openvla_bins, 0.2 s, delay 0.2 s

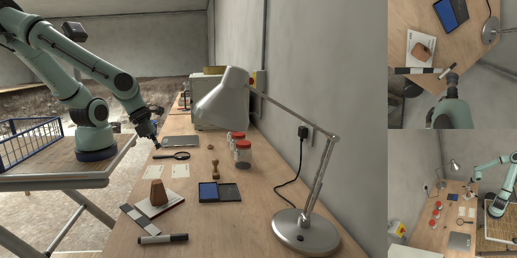R -105 59 698, 49 87 5, 82 -45 -36, 40. Camera 469, -5 -96 -29

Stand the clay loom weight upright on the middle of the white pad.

128 128 128 128 128 128 255
